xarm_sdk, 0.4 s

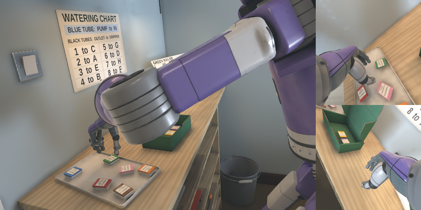R 390 -377 905, -8 -4 -100, 86 50 -9, 46, tips 15 16 125, 24 77 125, 6 77 125, -10 41 66. L 539 158 899, -1 0 -100, -99 13 1, 51, tips 15 -14 124, 24 -80 125, 6 -80 125, -10 -41 66. Base. Camera 100 700 1241, 39 -87 -30, -92 -38 -11
right.set_servo_cartesian([390.0, -377.3, 905.3, -175.0, -0.3, 120.2])
right.set_gripper_position(410)
right.move_thumb(15.3, 15.6, 124.7)
right.move_index(24.0, 77.0, 125.2)
right.move_middle(6.4, 76.8, 125.0)
right.move_ring(-10.1, 40.6, 66.1)
left.set_servo_cartesian([538.6, 158.1, 898.9, 179.5, -0.1, -97.5])
left.set_gripper_position(448)
left.move_thumb(15.2, -14.1, 124.4)
left.move_index(23.8, -79.6, 125.2)
left.move_middle(6.4, -79.7, 125.0)
left.move_ring(-10.2, -40.6, 65.9)
base.move(0.0, 0.0, 0.0)

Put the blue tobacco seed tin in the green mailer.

right.set_servo_cartesian([390.3, -377.1, 905.0, -174.9, -0.3, 120.2])
right.set_gripper_position(409)
right.move_thumb(15.2, 15.9, 124.7)
right.move_index(23.2, 77.1, 125.2)
right.move_middle(6.7, 77.5, 125.5)
left.set_servo_cartesian([625.2, 204.7, 879.0, 179.7, -0.1, -99.1])
left.set_gripper_position(445)
left.move_thumb(15.1, -13.5, 124.4)
left.move_index(23.8, -79.8, 125.2)
left.move_middle(6.4, -80.4, 124.9)
left.move_ring(-10.2, -40.7, 65.2)
base.move(-0.1, -0.2, 0.0)
